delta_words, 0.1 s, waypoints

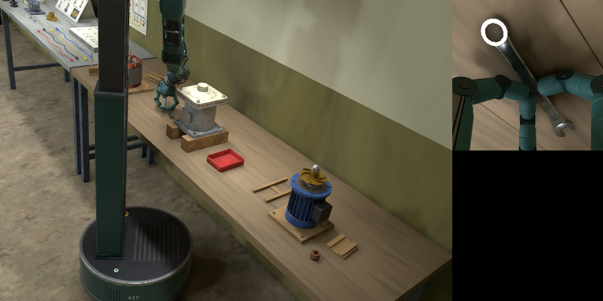R -174 984 1977, -5 100 -2, 83 3 -55, 8, tips 0 -8 136, 18 10 137, -7 4 136. Base. Camera 986, 7 51 86, 99 -13 0

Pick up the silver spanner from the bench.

R up 15 tipaway 0 close 8t500502498i495497498m504498497 B500500500
